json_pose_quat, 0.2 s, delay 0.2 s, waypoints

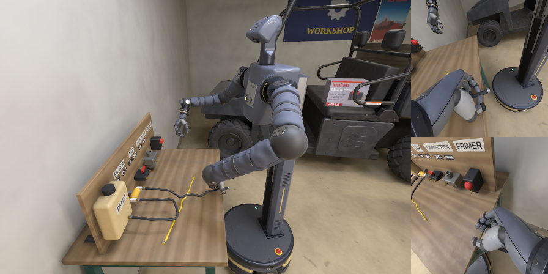R 465 -227 106, -36 68 -64, 90 8 -42, 21, tips 15 29 124, 21 65 125, 4 65 125, -12 65 122, -27 68 110. L 321 263 24, -32 -1 -95, -7 100 1, 0, tips 18 -36 106, 19 -55 108, 7 -44 65, -10 -40 58, -22 -40 53. Base. Camera 492 964 655, -12 -89 -44, -99 15 -2
{"right": {"position": [0.465, -0.227, 0.106], "rotation": [0.409, -0.671, -0.610, -0.105], "gripper": 0.021, "thumb": [0.015, 0.029, 0.124], "index": [0.021, 0.065, 0.125], "middle": [0.004, 0.065, 0.125], "ring": [-0.012, 0.065, 0.122], "little": [-0.027, 0.068, 0.110]}, "left": {"position": [0.321, 0.263, 0.024], "rotation": [0.163, 0.035, -0.986, 0.001], "gripper": 0.000, "thumb": [0.018, -0.036, 0.106], "index": [0.019, -0.055, 0.108], "middle": [0.007, -0.044, 0.065], "ring": [-0.010, -0.040, 0.058], "little": [-0.022, -0.040, 0.053]}, "base": [0.000, 0.000, 0.000]}

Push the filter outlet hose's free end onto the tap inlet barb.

{"right": {"thumb": [0.015, 0.029, 0.125], "index": [0.021, 0.065, 0.126], "middle": [0.004, 0.064, 0.125], "ring": [-0.012, 0.066, 0.122], "little": [-0.027, 0.067, 0.110]}, "left": {"position": [0.331, 0.200, 0.044], "rotation": [0.196, 0.245, -0.949, 0.020], "thumb": [0.022, -0.062, 0.087], "index": [0.025, -0.030, 0.087], "middle": [0.007, -0.045, 0.063], "ring": [-0.010, -0.042, 0.056], "little": [-0.021, -0.041, 0.052]}, "base": [0.000, 0.000, -0.001]}
